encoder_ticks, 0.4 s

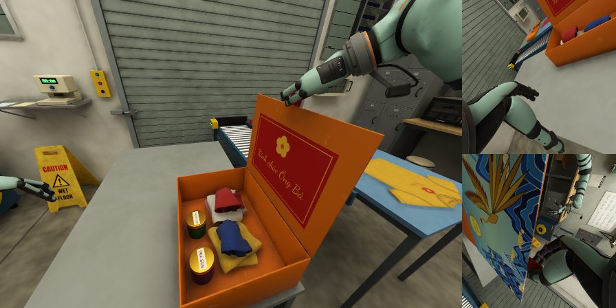R joints 115 83 -55 93 136 -79 -56, 579 -216 445, 85 1 -53, -15 96 -22, 14, tips 12 26 105, 18 53 105, 3 52 105. L joints 45 100 -16 100 132 -75 7, 520 393 213, 0 0 -100, -84 55 0, 81, tips 12 11 103, 18 -89 104, 3 -89 105. Torso joints 148. Base. Head -9 14. Camera 226 -13 503, 86 -15 -48, -15 -99 4
3357,2989,1423,3109,3593,1148,1413,14,12,26,105,18,53,105,3,52,105,2554,3190,1869,3187,3554,1190,2129,81,12,11,103,18,-89,104,3,-89,105,148,0,0,2048,1950,2210

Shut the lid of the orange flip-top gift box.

3406,2934,1397,3140,3531,1114,1491,14,12,26,105,18,53,106,3,52,105,2554,3189,1869,3187,3554,1191,2128,81,12,10,103,18,-89,104,3,-89,105,148,0,0,2048,1950,2210
